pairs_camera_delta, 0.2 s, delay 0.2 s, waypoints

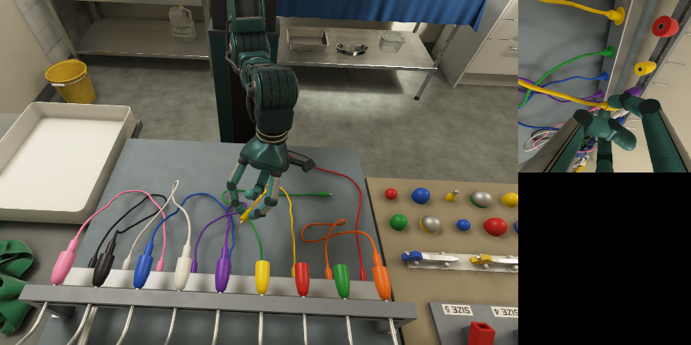R -21 76 586, -30 93 19, -32 9 -94, 21, tips 0 30 106, 12 7 150, -11 6 149. Base. Camera 1526, 3 -61 -79

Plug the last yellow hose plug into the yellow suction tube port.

position x=+19 y=+30 z=-9 rotation rx=+5.8 ry=-8.3 rz=-12.3 grip=-3 thumb thumb_x=+0 thumb_y=+0 thumb_z=+1 index index_x=-21 index_y=-12 index_z=-15 middle middle_x=+21 middle_y=-12 middle_z=-16 | base forward=+0 left=+0 turn_left=+0.0
